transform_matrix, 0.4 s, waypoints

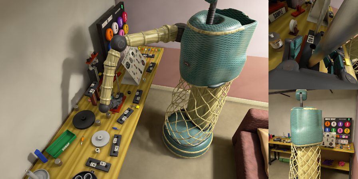R 674 -306 80, -66 -55 -51, -63 77 0, 76. Base. Camera 1043 709 1194, -35 -64 -69, -84 54 -7
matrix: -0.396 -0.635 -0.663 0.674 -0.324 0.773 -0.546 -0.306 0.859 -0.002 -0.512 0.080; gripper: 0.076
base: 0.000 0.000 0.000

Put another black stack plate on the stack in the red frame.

matrix: -0.396 -0.634 -0.664 0.683 -0.326 0.773 -0.544 -0.298 0.858 0.001 -0.513 0.084
